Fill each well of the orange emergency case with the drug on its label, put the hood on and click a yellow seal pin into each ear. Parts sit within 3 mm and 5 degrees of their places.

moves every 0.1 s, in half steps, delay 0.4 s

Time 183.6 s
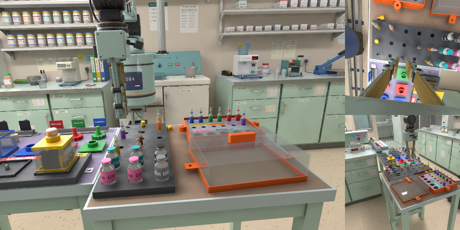C516 R456545420501600500508500400027e446370494

R498522501
R498540501
R500552500
R500558500
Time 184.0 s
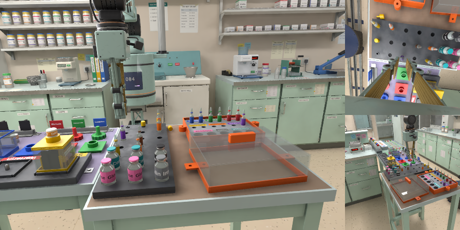C516 R456545420500600500508500400027e447370494

R500558500
R500544500
R500530500
R500514500
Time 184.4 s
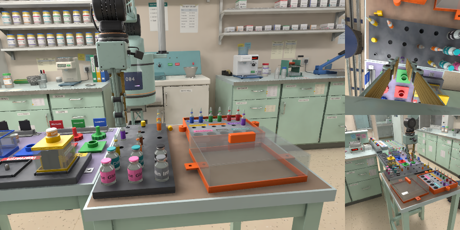C516 R456554420500600500508500400027e447375491

hold
R500500500
R500500500500500500484
hold
